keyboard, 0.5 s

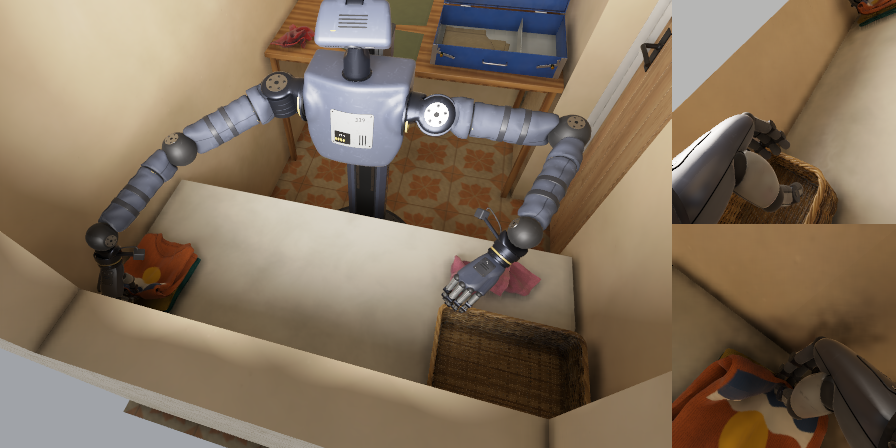R -647 1032 486, 6 97 23, -25 24 -94, 0, tips 15 46 121, 21 60 126, 4 59 126, -12 53 122, -28 54 110. L 250 929 413, -22 97 -14, 80 26 54, 46, tips 15 -16 124, 21 -77 125, 4 -77 125, -13 -78 122, -28 -80 110. Base. Camera 1110, -5 82 56, 100 6 0

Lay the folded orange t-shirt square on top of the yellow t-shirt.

R> d1 f3 s3 k1
